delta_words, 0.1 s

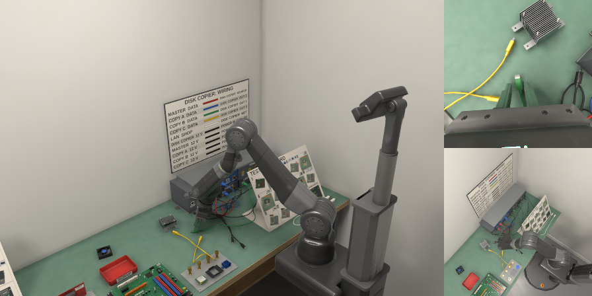R -167 1153 1507, -35 94 0, 1 1 100, 26. Base. Camera 1189, -2 44 90, 100 4 0

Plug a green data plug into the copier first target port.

R left 3 down 17 away 2 ccw 6 B500500500
